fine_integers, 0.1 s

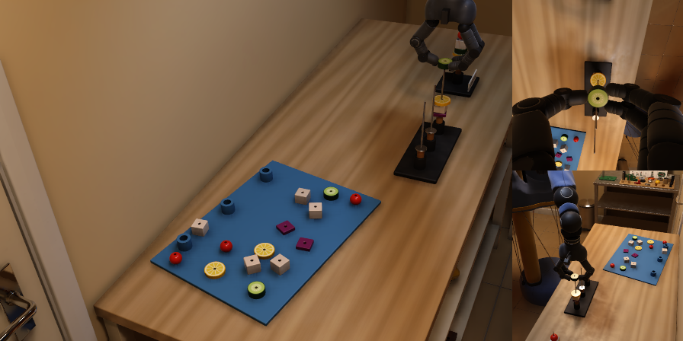R 39 -1137 195, 0 0 -100, -83 56 0, 25, tips 0 -26 158, 15 21 160, -15 22 160. Base. Camera 545 177 897, -3 -81 -58, -99 9 -8
3921,-113718,19471,14813,-27693,2,2493,0,-2612,15845,1517,2101,15968,-1517,2161,15974,0,0,0

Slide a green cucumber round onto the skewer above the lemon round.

4080,-113546,19009,14812,-27693,10,1013,0,-2386,15807,1517,1830,15809,-1517,1993,15914,-2,-7,1
